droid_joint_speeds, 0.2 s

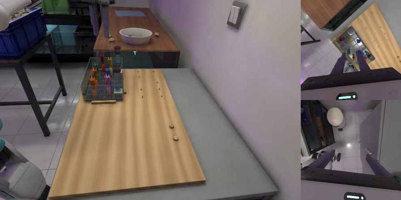R joints -32 126 31 88 120 -85 16, 460 -420 232, 0 0 -100, 0 -100 0, 128. L joints 67 102 -42 99 -81 115 -107, 281 562 257, 0 0 -100, 95 -30 0, 42. Torso joints 350. Base. Camera 542 -206 486, -3 81 -59, 100 8 6

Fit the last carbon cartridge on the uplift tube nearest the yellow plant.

[0.00, 0.00, 0.00, 0.00, 0.00, 0.00, 0.00, 0.00, 0.01, -0.02, 0.03, -0.01, -0.01, 0.05, 0.00, 0.67, 0.001, 0.000, 0.000, 0.00]
